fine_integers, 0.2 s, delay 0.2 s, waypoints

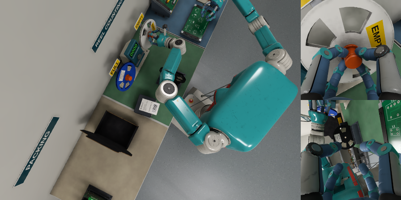R 502 -333 165, 3 95 -32, -83 -15 -54, 46, tips 0 -30 123, 29 0 123, 0 30 123, -30 0 123. L 661 -11 172, 90 8 -43, 22 -93 29, 19, tips 0 18 120, 14 0 121, 0 -14 121, -19 0 120. Base. Camera 292 412 1279, 10 -11 -99, -74 -67 0
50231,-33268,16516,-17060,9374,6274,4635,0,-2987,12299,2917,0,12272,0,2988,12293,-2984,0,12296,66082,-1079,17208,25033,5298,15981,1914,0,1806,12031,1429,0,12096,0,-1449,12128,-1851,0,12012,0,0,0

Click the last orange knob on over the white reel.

50612,-33274,16307,-17027,9475,6360,4644,0,-2994,12273,2984,0,12267,0,3048,12266,-3075,0,12271,66276,-934,17162,25021,5326,15895,481,0,-1011,10038,-2255,0,8624,0,2333,8650,1962,0,8914,-88,0,2
